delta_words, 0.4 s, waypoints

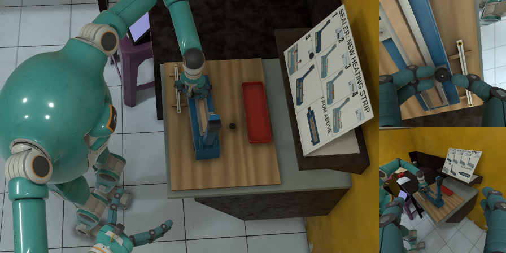R -87 1269 411, 54 30 79, 82 4 -57, 126, tips 0 -75 146, 12 74 147, -12 74 147. L 47 1718 1009, -1 100 0, -97 -1 24, 25, tips 0 22 129, 12 -21 131, -12 -21 131. Base. Camera 1816, 2 89 45, 100 -2 0

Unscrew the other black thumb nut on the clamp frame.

R right 0 L down 1 away 1 tipnear 1 cw 45 close 1t500499500i500501500m500500500 B500500500
